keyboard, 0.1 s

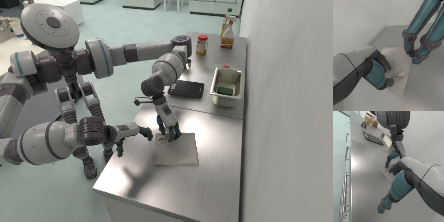R -145 728 611, 14 98 11, 81 -18 56, 119, tips 21 -14 152, 30 130 154, 6 130 154. L 3 770 705, -1 100 0, -72 0 70, 32, tips 21 -31 153, 30 -84 155, 6 -84 155. Camera 805, 0 66 75, 100 0 0

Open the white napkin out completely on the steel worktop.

L> f2
